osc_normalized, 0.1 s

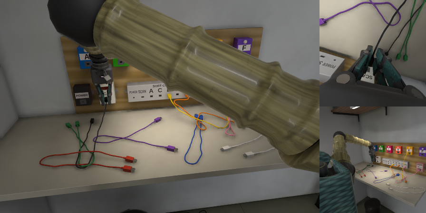R 673 -833 132, 3 -14 -99, 97 25 0, 13. Base. Camera 386 39 527, 6 -89 -44, -100 -6 -3

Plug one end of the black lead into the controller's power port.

[-0.158, -0.054, 0.000, -0.013, 0.001, -0.018, 1.00, 0.000, 0.000, 0.000]
